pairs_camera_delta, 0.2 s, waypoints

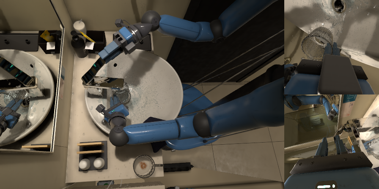R -138 -137 678, -77 63 -9, 6 21 98, 28. L -126 21 849, -19 -59 79, -84 51 17, 7. Camera 909, 8 -32 -95

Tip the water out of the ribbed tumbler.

R: position x=+0 y=+0 z=+0 | L: position x=+1 y=-1 z=-1 rotation rx=+0.3 ry=+0.0 rz=+0.1 grip=-7
